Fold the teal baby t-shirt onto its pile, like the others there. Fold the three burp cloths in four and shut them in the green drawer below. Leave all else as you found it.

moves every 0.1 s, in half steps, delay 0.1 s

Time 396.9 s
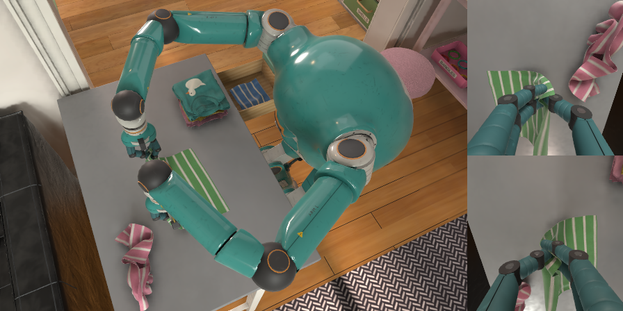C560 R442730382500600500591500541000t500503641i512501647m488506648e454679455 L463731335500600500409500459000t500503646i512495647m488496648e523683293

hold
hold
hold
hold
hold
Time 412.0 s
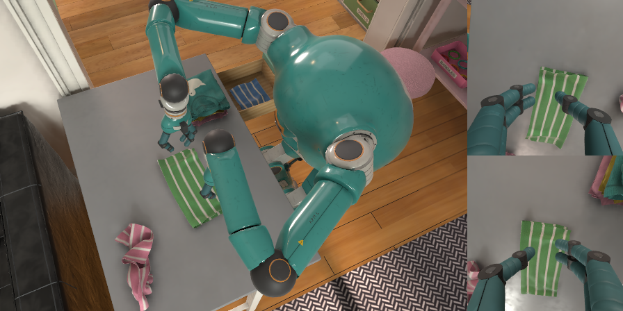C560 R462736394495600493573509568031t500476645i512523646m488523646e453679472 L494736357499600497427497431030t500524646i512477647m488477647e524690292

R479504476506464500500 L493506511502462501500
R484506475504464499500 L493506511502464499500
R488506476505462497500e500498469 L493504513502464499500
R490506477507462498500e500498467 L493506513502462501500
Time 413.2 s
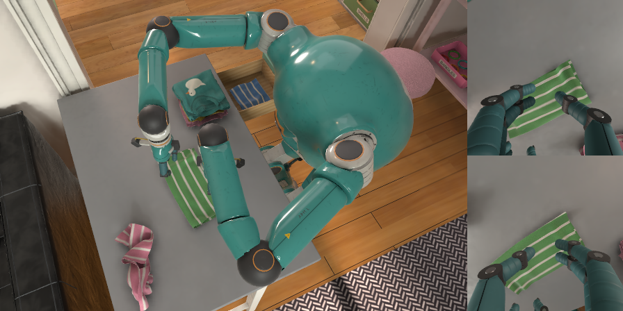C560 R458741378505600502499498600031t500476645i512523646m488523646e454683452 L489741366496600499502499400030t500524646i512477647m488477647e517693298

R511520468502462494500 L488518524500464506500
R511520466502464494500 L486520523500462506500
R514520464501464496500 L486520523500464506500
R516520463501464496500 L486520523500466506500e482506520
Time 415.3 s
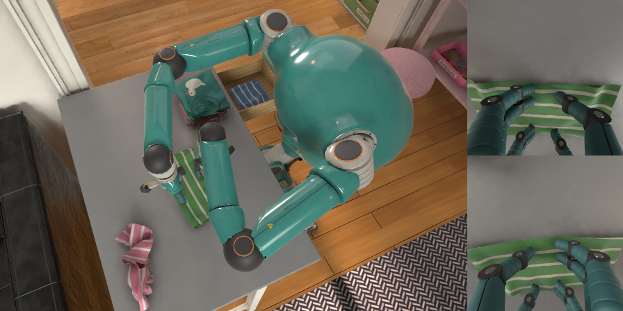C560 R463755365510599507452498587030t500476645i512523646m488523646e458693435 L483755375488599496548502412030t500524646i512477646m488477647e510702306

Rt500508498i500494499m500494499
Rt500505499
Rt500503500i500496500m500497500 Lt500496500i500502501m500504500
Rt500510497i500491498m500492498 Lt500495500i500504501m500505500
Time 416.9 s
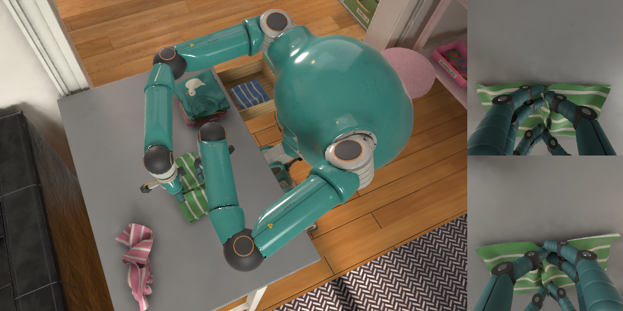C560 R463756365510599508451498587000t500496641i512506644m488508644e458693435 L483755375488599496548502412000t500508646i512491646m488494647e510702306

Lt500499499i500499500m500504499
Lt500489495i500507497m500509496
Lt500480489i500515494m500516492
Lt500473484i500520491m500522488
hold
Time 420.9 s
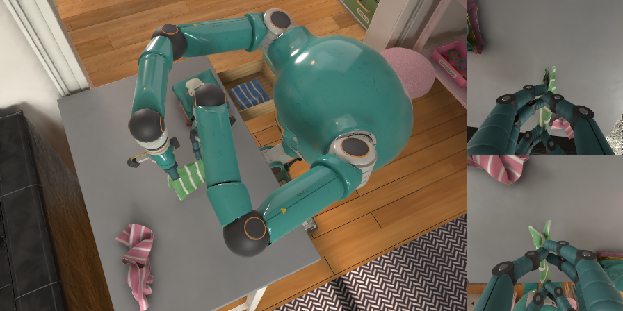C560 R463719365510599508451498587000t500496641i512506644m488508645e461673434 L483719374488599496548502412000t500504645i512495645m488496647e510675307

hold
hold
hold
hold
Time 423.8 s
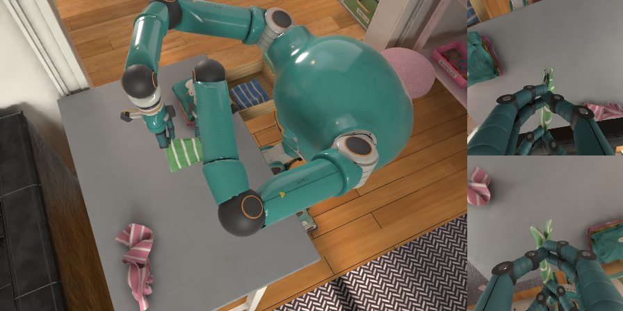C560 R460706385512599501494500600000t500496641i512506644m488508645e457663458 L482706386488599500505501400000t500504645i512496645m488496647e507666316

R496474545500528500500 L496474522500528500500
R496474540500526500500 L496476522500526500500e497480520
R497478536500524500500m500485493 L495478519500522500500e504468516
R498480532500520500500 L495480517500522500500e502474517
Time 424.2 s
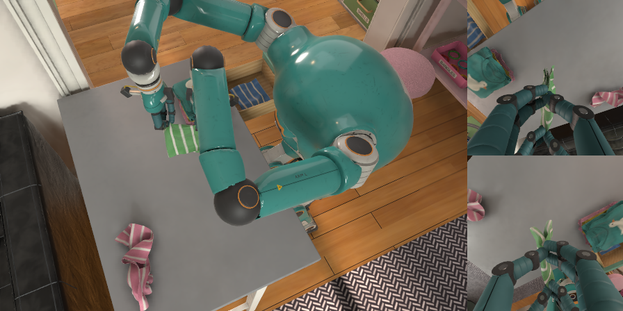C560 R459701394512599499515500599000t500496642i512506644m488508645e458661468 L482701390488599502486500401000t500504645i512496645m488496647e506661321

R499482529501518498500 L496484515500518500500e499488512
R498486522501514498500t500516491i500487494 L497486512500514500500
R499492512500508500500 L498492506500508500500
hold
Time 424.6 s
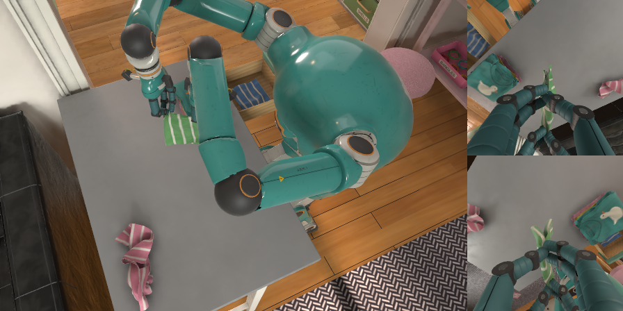C560 R459697400512599497526500596000t500496642i512506644m488508645e459659473 L481697393488599503473500404000t500504645i512496645m488496647e506660323

Ri500486494
Rm500484493
hold
Ri500486493 B499500495
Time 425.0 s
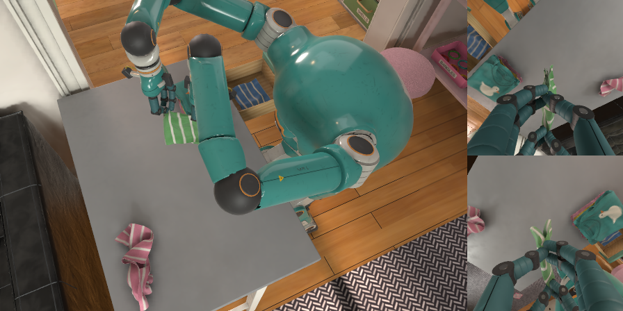C560 R459697400512599497527500596000t500496642i512506645m488507645e459659473 L481697394488599503473500404000t500504645i512496645m488496647e506660323

Rt500517490m500484492 B497500486
B495501475
B493502464
B491502454
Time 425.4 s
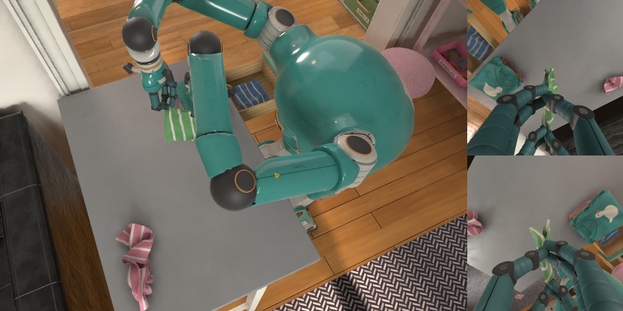C560 R459697406512599496532500595000t500496642i512505645m488507645e464659481 L481697399489599504468500405000t500504645i512496645m488496647e501660328

B489502446
B487502439
B486503432
B485503426
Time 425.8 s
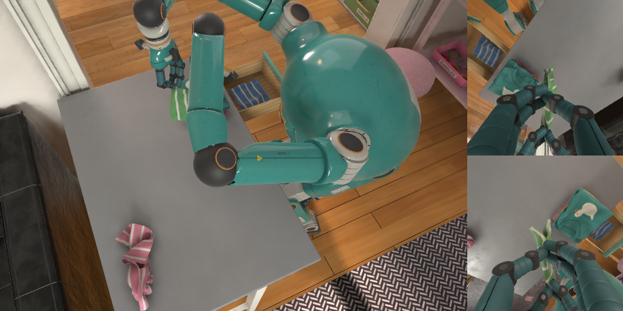C560 R464697427511599494547500588000t500496642i512505645m488507645e483659501 L484697416490599506453500412000t500504645i512496645m488496647e491660344

B484503423
B483503420
B483504419
B484504421
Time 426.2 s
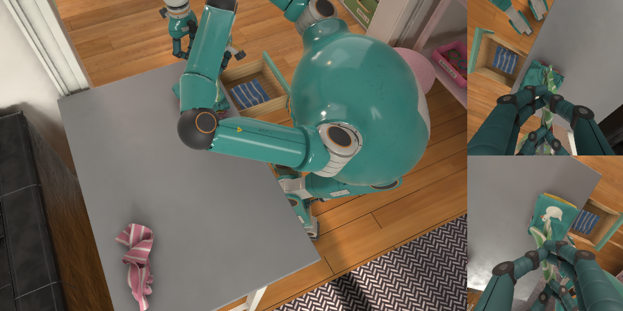C560 R476697454509599492567500575000t500496642i512505645m488507645e512659522 L493697439491599508433500425000t500504645i512496645m488496647e483660368

B485504423
B485503427
B486502432
B487502438
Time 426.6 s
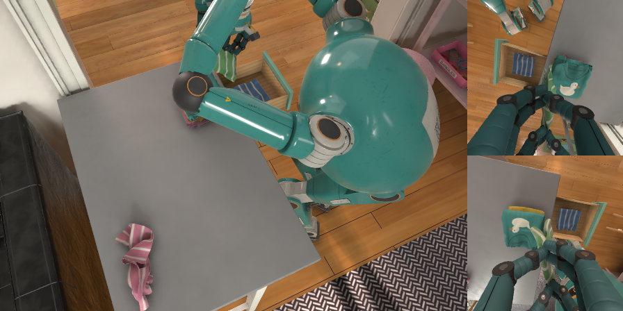C560 R493697477507599490582500558000t500496642i512505645m488507645e542659535 L506697458493599510418500442000t500504645i512496645m488496647e481660391

B489502446
B491502455
B493502464
B495501474
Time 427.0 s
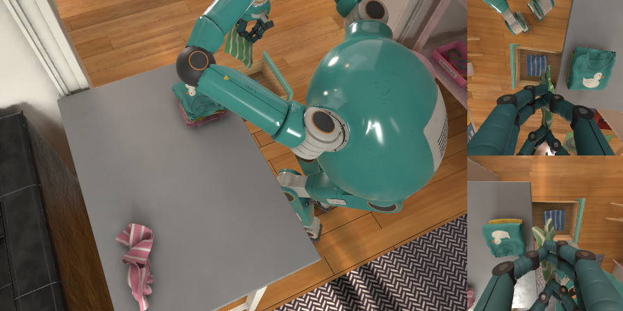C560 R507697490505599489590500545000t500496642i512505645m488507645e563659539 L517697470495599511410500455000t500504645i512496645m488496647e482660405

B497500485
hold
hold
hold
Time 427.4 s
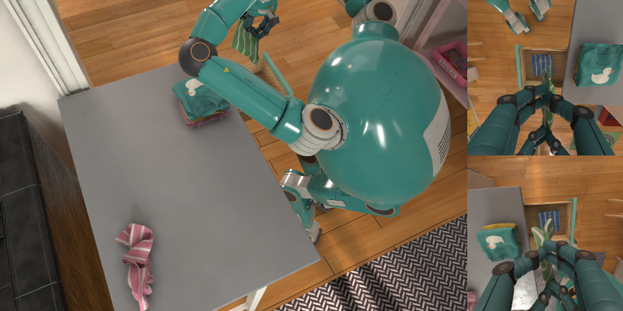C560 R511697493505599489591500541000t500496642i512505645m488507645e567659540 L520697472495599511409500459000t500504645i512496645m488496647e482660408

hold
hold
hold
hold
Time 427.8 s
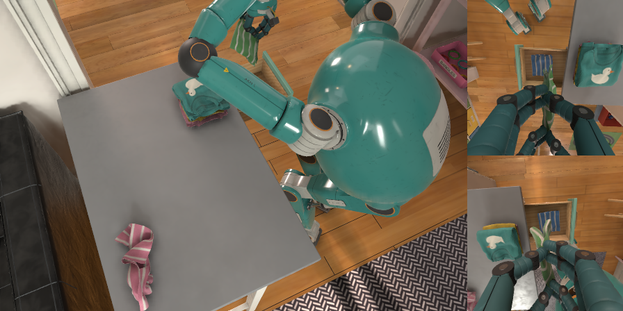C560 R511697493505599489591500541000t500496642i512505645m488507645e567659540 L520697472495599511409500459000t500504645i512496645m488496647e482660408

hold
hold
hold
hold
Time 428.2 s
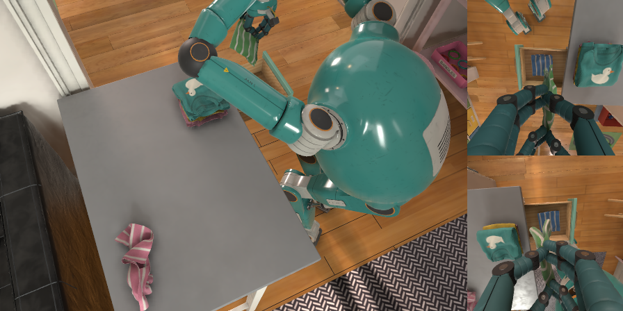C560 R511697493505599489591500541000t500496642i512505645m488507645e567659540 L520697472495599511409500459000t500504645i512496645m488496647e482660408

hold
hold
hold
hold
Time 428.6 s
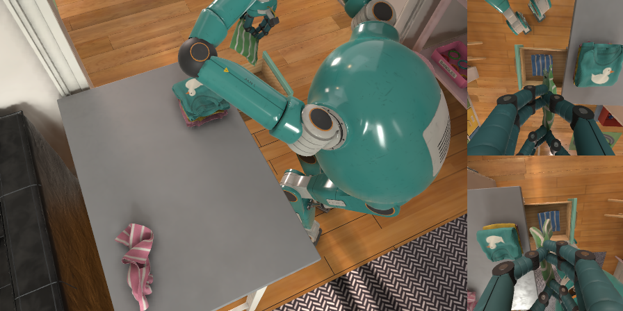C560 R511697493505599489591500541000t500496642i512505645m488507645e567659540 L520697472495599511409500459000t500504645i512496645m488496647e482660408

hold
R502512501499500502500 L500512500499500502500
R502526501499500504500 L502526501499500504500
R501544502497500505500 L503544503497500505500
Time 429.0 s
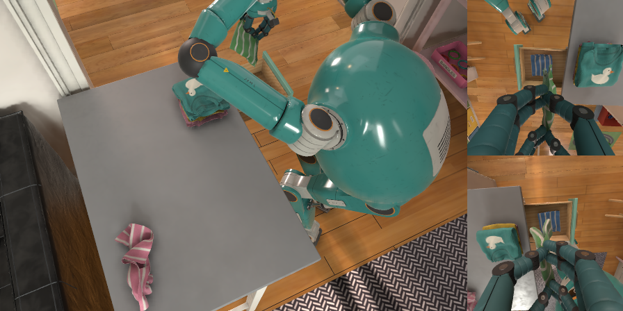C560 R511700493504599489591501541000t500496642i512505645m488507645e568661541 L520700472494599511409499459000t500504645i512496645m488496647e482661408

R501556502496500507500 L501556502496500507500
R501566502496500509500 L501566502496502509500
R501568502495500511500 L501568502496502509500
R501570502494500513500 L501568502495500511500
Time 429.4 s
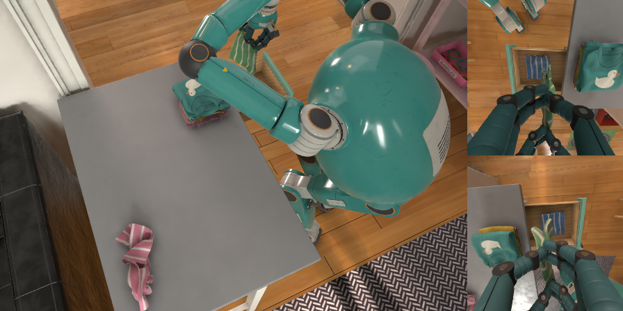C560 R511713493498599486591508541000t500496642i512505645m488507645e571668546 L521713473488599507409492460000t500504645i512496645m488496647e481666412

R499568502494500513500 L498568499494500513500e506518522
R496570499492500514500 L497570497494500515500
R495570497492500514500e524528519 L495570497494500515500
R493570496493500517500e521528516 L491570496493500517500
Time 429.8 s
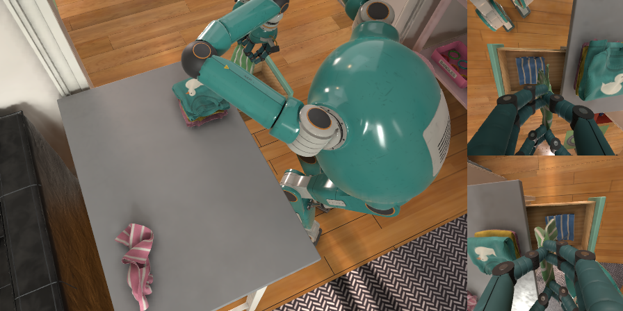C560 R510728493488597481589519540000t500496642i512505645m488507645e576675550 L520728472478597503411481460000t500504645i512496645m488495647e482671417

R489566495493500517500 L487568494493500517500
R484564492492500516500 L484564492493502517500
R478562490492500516500 L478562490493500517500
R474556487493500517500 L474554489494500515500
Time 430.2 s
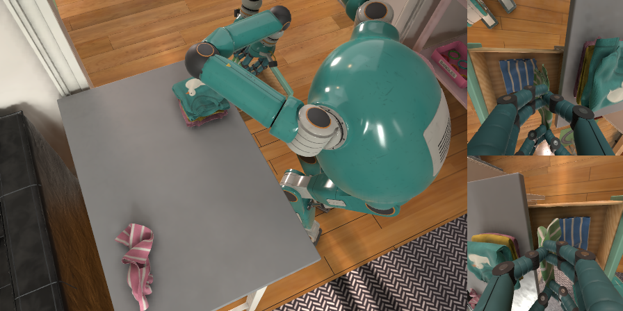C560 R506742491476594476586532539000t500496642i512505645m488507645e578683553 L516742471465594498414467461000t500503645i512496645m488495647e484677421

R473548487494500515500 L473546487494500513500
R478534490496500509500 L478534488496500509500
R485522494497500505500 L485522494498500506500
R496514499 L496514499
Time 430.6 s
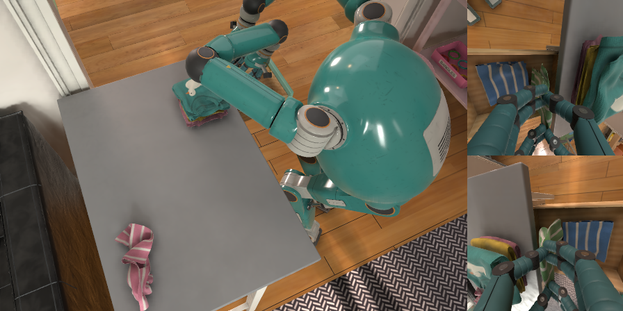C560 R501750489469591472584540537000t500496642i512505645m488507645e577689552 L511750468459591495417460462000t500503645i512496646m488495647e483680421

R505516503 L506516502
R514522508502500499500 L515522506501502498500
R522528510503500497500 L520528509501500496500
R526532511502500494500 L524532511502500494500
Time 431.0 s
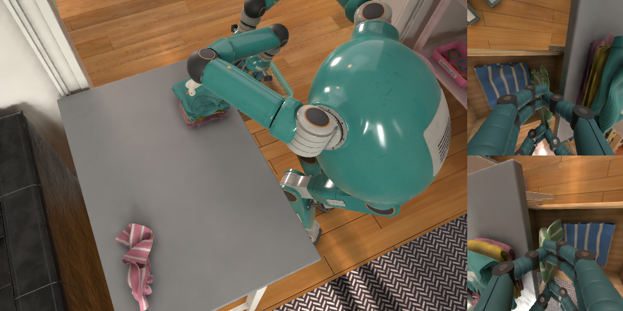C560 R504755490470592473584539538000t500496642i512505645m488507645e578691553 L513755470460591495416461462000t500503645i512496646m488495647e484684424

R526534511502500494500e511504505 L528534512503500495500
R528534512504500493500 L528534512504500493500e509520515
R527530513504500491500 L530530512504500491500
R529530514505502489500 L529528514505500489500
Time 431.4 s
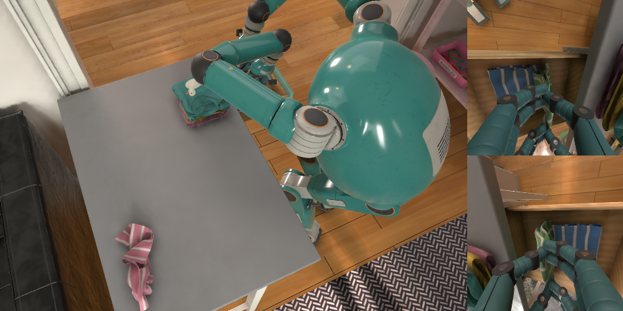C560 R510762493475594475586534539000t500496642i512505645m488507645e581692554 L519762472465593497414466461000t500503645i512496645m488495647e486688427

R529532514505500489500 L529532514505500489500
R529532514505500489500 L530532512505500489500
R529532514505500489500 L530530512505502489500
R531532514505500489500 L532530513506502487500
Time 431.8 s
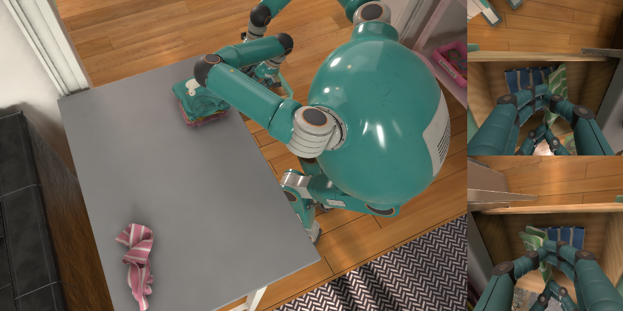C560 R517769496482596479588525540000t500496642i512505645m488507645e582694555 L526768475472596501412475460000t500503645i512496645m488495647e488695428

R529530514506500487500 L529530514506500487500
R528528512506500487500 L528530512506500487500
R526526511506500487500 L526526511507500487500
R522524510507500487500 L524522511507500487500
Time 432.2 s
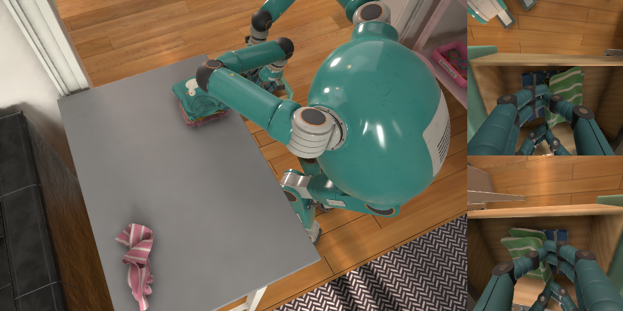C560 R523775499491598482590515540000t500496642i512505645m488507645e582695555 L532775478481598505410485460000t500503645i512496645m488495647e488701429

R516518508507500487500 L519518507506500487500
R511512505504500491500 L511512505504500491500
R507508504502500494500 L507508504502500494500
hold
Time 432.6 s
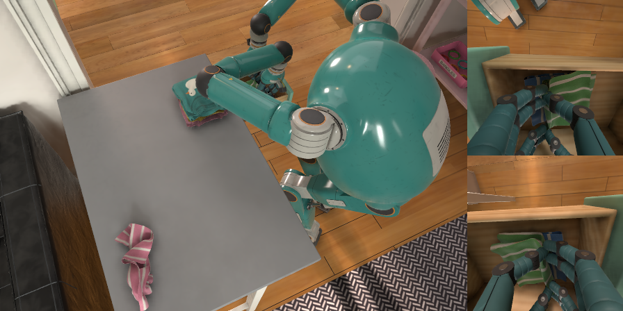C560 R526778500498599486591507541000t500496642i512505645m488507645e581696554 L535778479488599508409492459000t500504645i512496645m488496647e488704427

L502500501501500498500
hold
hold
hold
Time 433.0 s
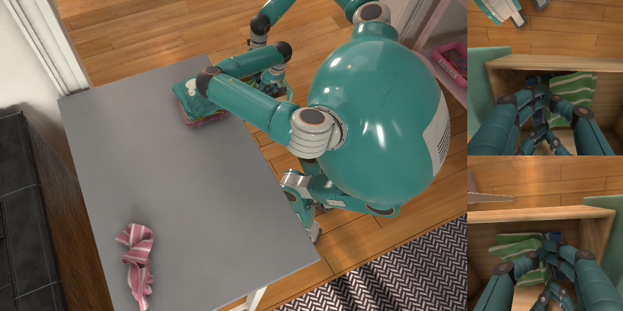C560 R526778500499599486591507541000t500496642i512505645m488507645e581696554 L536778480489599508409493459000t500504645i512496645m488495647e488704427

hold
Rt500514492i500488494m500486493 Lt500480488i500513493m500518490
R502500501501500498500t500502498i500499498m500497497 Lt500494495i500502497m500505495
R502498501t500488502i500510501m500508500 L502500501501500498500t500510500i500490500m500491499
R502498501503500497500t500484503i500514502m500512501 L502498501501500496500t500516501i500486501m500486500
R502498501t500484504i500514502m500513502 L502498501503500497500t500518502i500486502m500485501
R502498501501500496500t500492502i500507501m500507501 L502498501t500510501i500492501m500491501
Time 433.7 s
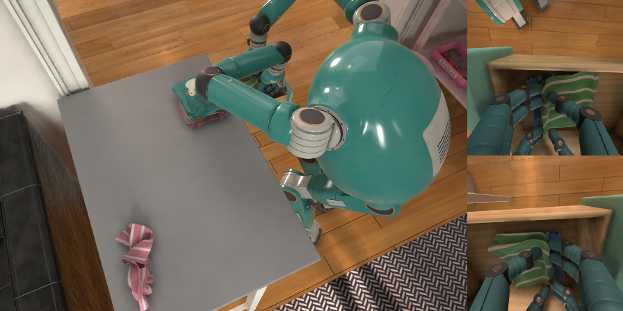C560 R527778500500599487591505541019t500482645i512517646m488517646e580696554 L536777480491599509409495459017t500518645i512484646m488483646e487705426

Rm500503501 L502500501501500498500t500503500m500497500
R501498502 L502496501
R501488502501500498500 L500486500501500496500t500499500i500501500m500501500
R500472500503500497500e494478498 L500472500503500495500
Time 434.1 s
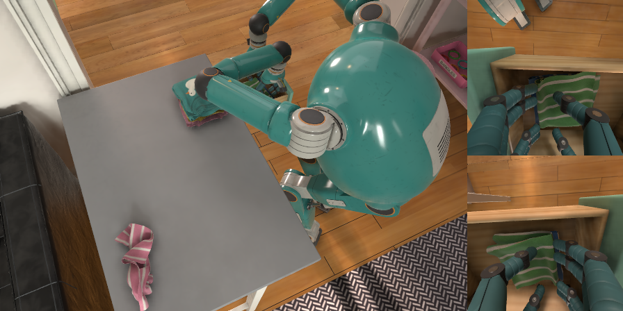C560 R527776501502599487591503541024t500479645i512520646m488520647e580696554 L536776480492599510409497459023t500521645i512480646m488481646e487704426

R499450498503500495500 L500452500
R498434499 L498436499501500496500
R498424499 L496426499
R495422497 L494422498e491446494
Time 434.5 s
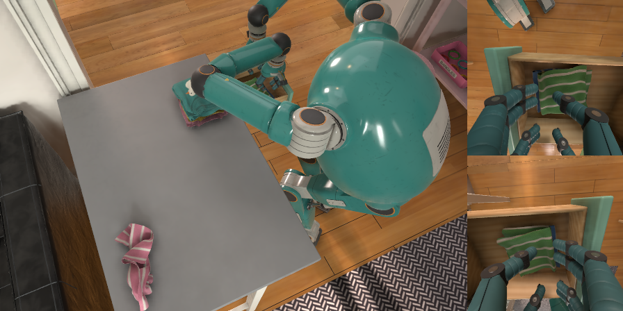C560 R527763500504599489591501541024t500479645i512520646m488520647e580688554 L536764480495599511409500459022t500520645i512481646m488481647e484698424

R491422496501500498500 L491420496
R487422494 L487420494
R485428494 L485428494
R485436494e492466492 L487438494e496478491
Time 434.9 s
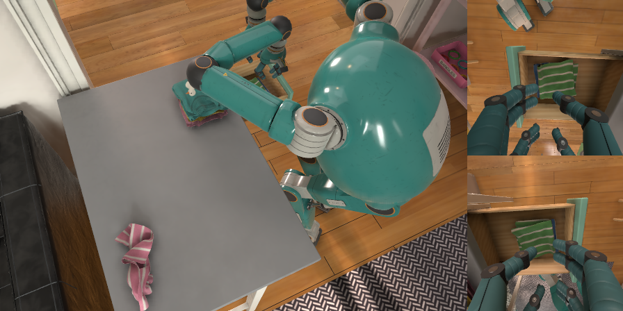C560 R524747499505599489591500541024t500479645i512520646m488520647e579681553 L534747479495599512409500459022t500520645i512481646m488481647e483687421

R489452495 L489454495e495470488
R493470496 L491472496
R497486497 L496486499
R498496499
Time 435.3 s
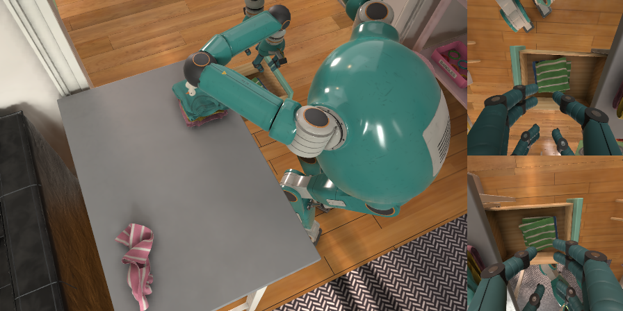C560 R523740498505599489591500541024t500479645i512520646m488520647e578677552 L532740478495599511409500459022t500520645i512481646m488481647e482682420

hold
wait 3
L498500499
hold
hold
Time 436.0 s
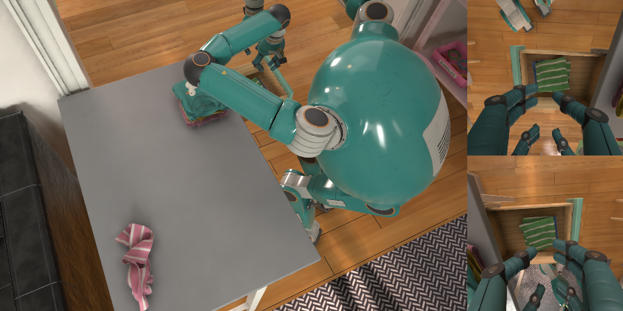C560 R523740498505599489591500541024t500479645i512520646m488520647e578677552 L532740478495599511409500459022t500520645i512481646m488481647e482682420

hold
R498490499494504500500t500498500i500502500m500502500 L488492497500502500500t500503500i500497500m500497500
R496478501487508501500 L475480491498504499500
R496466501481514501500 L460466485498506499500
R496458501475518500500 L447456482498506499500
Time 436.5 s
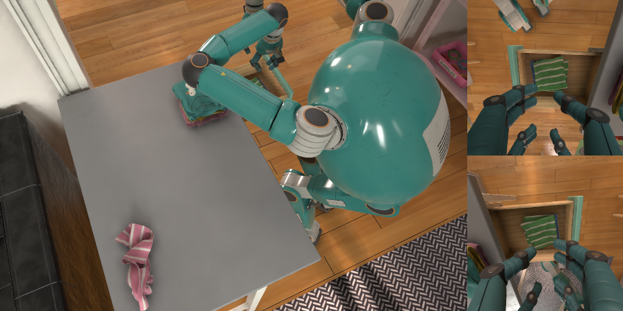C560 R522737498504598483593503537027t500477646i512521646m488522647e581677553 L528737476496599511408500461027t500523645i512479646m488479647e480681415

R496454501469520498500 L438450477496508499500
R494452500467520500500 L434452476496508499500
R494458500467520500500 L432462476496508499500
R496464501467522500500 L430472475498510501500
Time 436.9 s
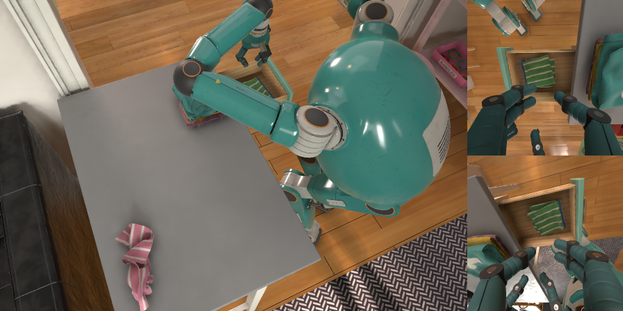C560 R521726498500592461597509522028t500477646i512522646m488522647e588677555 L515727471497600509406500466028t500523645i512479646m488478647e475677404

R496470501467522500500 L429482473496510501500
R496472499469520500500 L429490473496510499500
R496474499469520500500 L426496474496510499500e488500451
R496474501467522500500 L424496474496510499500e491498454
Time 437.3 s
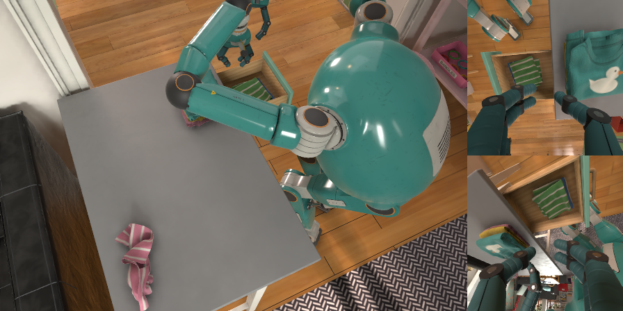C560 R520720497493581441599512504028t500477646i512522646m488522647e595679557 L500723466498600507404500473028t500523645i512479646m488478647e472677393

R496478501467522500500 L425496472496508499500e493498457
R496480499467520500500 L425498472496510501500
R496480499467520500500 L423498471496510501500
R498484499467522500500 L423498471498510499500
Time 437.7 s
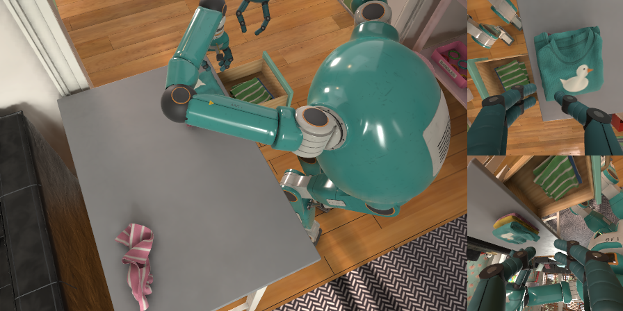C560 R519714497482564425598510486028t500477646i512522646m488522647e602681558 L484723459499600504402500481028t500523645i512479646m488478647e471677385

R498486499467522501500 L421498471498510499500
R498490499468520502500 L421500471496510501500
R496494499471520501500e531500500 L424500474496508501500
R499496498473518499500 L434500476498508501500
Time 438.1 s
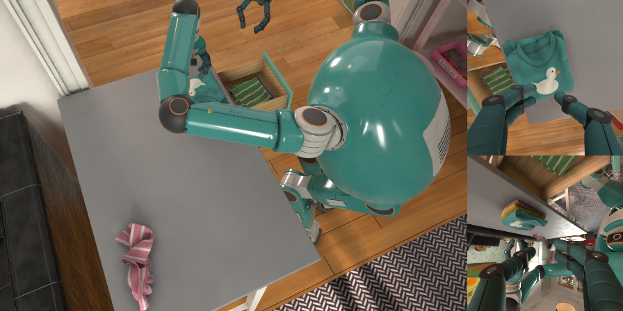C560 R518711497470545416595505468028t500477646i512522646m488522647e609682559 L467722453500600501401500488028t500523645i512479646m488478647e470679379

R498496499480512499500 L449500480498506499500
R500500500487506501500 L468500487498504499500
R500500500494504500500
R500500500 L496500499
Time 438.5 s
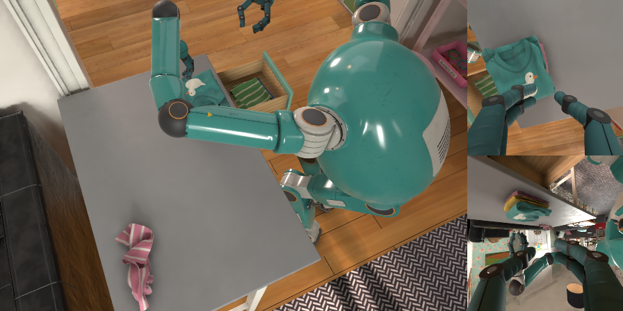C560 R517710496463534414592500460028t500477646i512522646m488522647e612683559 L457722449501600500400501492028t500523645i512479646m488478647e470679378

R500500500
hold
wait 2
B501500503
B503500510
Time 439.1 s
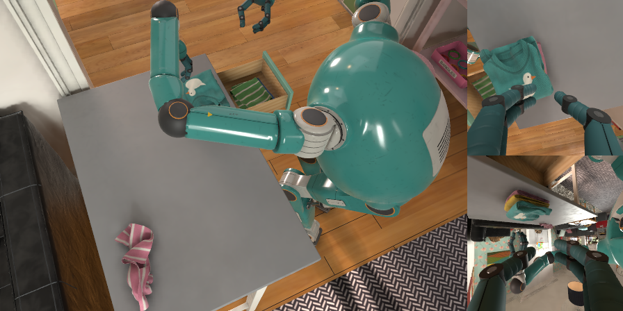C560 R517710496462534414592500460028t500477646i512522646m488522647e612683559 L457722449500600500400500492028t500523645i512479646m488478647e470679378

B505500521
B508501532
B510501543
B513501552
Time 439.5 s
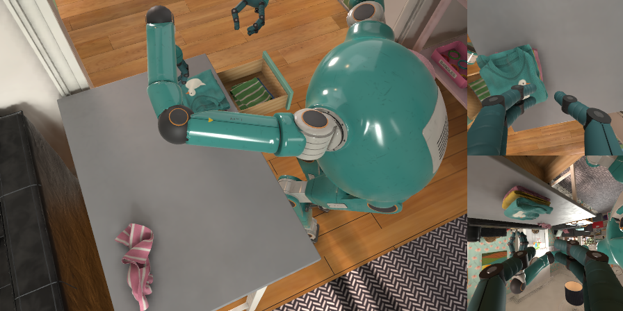C560 R507710489470534411595500468028t500477646i512522646m488522647e596683560 L452722437500600500402500483028t500523645i512479646m488478647e471679368

B515502560
B517502568
B518502573
B518502577
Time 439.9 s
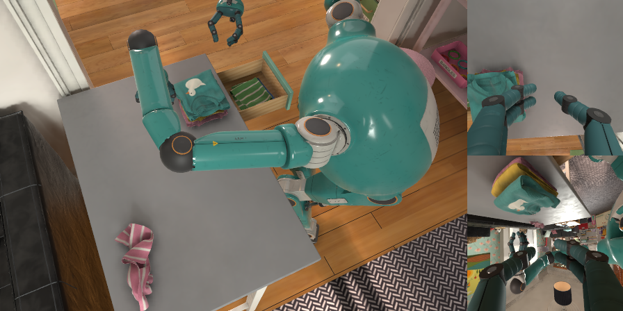C560 R490710475486534407599500485028t500477646i512522646m488522647e561683559 L444722414500600500406500466028t500523645i512479646m488478647e476679345

B519503579
B520503580
B519502578
B518502577
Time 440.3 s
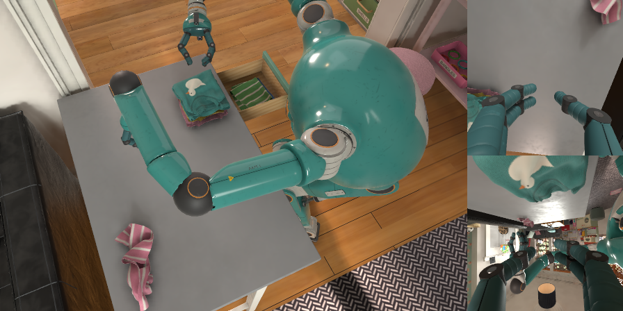C560 R471710449508534406600500509028t500477646i512522646m488522647e520683548 L441722379500600500416500445028t500523645i512479646m488478647e488679320

B517502572
B516502566
B515502560
B513501552
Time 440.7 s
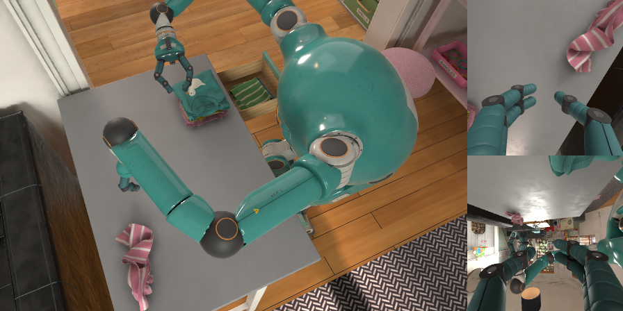C560 R460710424528534410596500529028t500477646i512522646m488522647e489683531 L445722349500600500430500429028t500523645i512479646m488478647e503679302

B510501542
B508501532
B505500521
hold
